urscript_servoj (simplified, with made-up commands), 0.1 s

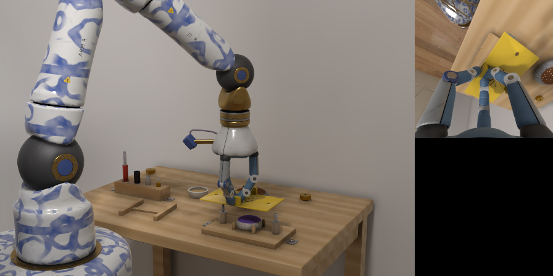R joints 18 10 -18 122 6 48 -41, 358 -202 88, 2 1 -100, 100 2 2, 3, tips 0 -14 147, 6 5 145, -6 4 146. Torso joints 480. Base. Camera -644 -755 454, 83 51 -21, 52 -85 -1
servoj([0.3152, 0.1725, -0.3210, 2.1310, 0.1014, 0.8399, -0.7221])
rq_move(249)
set_thumb([0.000, -0.014, 0.147])
set_index([0.006, 0.005, 0.145])
set_middle([-0.006, 0.004, 0.146])
set_torso([0.480])
set_base([0.000, 0.000, 0.0000])

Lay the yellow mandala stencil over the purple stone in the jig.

servoj([0.3397, 0.2101, -0.3336, 2.1064, 0.1060, 0.8271, -0.7522])
rq_move(253)
set_thumb([0.000, 0.002, 0.139])
set_index([-0.009, -0.007, 0.134])
set_middle([0.009, -0.008, 0.134])
set_base([0.000, 0.000, 0.0003])
